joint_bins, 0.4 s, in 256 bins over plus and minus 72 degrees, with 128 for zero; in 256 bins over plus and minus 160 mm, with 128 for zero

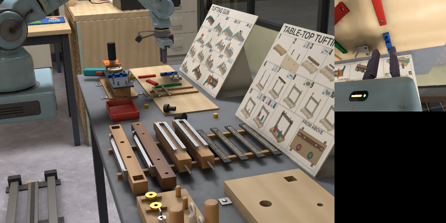R joints -30 61 2 69 -18 59 16, 616 327 823, -1 0 -100, 1 100 0, 24. Torso joints 521. Base. Camera 177 -1373 1218, 24 91 -33, 96 -27 -4

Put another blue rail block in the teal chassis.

128 132 128 125 128 127 128 86 128 128 128 128
